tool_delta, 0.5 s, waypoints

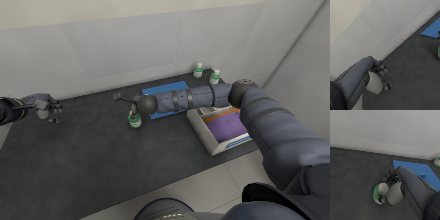R -154 508 411, -42 91 0, 0 0 100, 42, tips 15 19 124, 21 76 125, 4 76 125, -13 78 122, -28 80 110. L -400 394 304, -3 99 13, 20 14 -97, 28, tips 15 -25 124, 21 -68 125, 4 -68 126, -12 -69 122, -28 -71 109. Base. Head -15 50. Camera 606, 0 77 64, 100 0 0

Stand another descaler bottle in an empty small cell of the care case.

R499500501500500499490t500507499i500495500m500496500r500493500l500493500 L500500500500500500501t500501501i500500500r500500500l500500500 B500500500
